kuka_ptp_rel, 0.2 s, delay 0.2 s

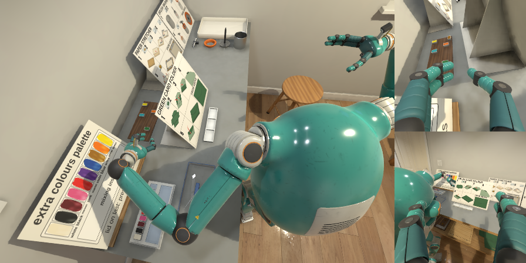R joints 36 56 39 129 139 -77 64, 292 -198 388, 3 99 -11, 99 -1 12, 126, tips 0 -75 146, 12 74 147, -12 74 147. L joints -28 44 67 103 112 -74 20, 260 602 128, 79 -29 -55, -47 -85 -22, 25, tips 0 22 145, 12 -20 146, -12 -20 146. Torso joints 431. Base. Camera -211 409 847, 54 -5 -84, -19 -98 -7

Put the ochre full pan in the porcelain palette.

R: PTP_REL {A1 -0.06, A2 -0.06, A3 -0.04, A4 0.01, A5 -0.04, A6 -0.02, A7 -0.03}
L: PTP_REL {A1 5.36, A2 4.42, A3 -6.23, A4 -3.88, A5 -1.03, A6 3.05, A7 -0.13}
L: GRIP(25.4)
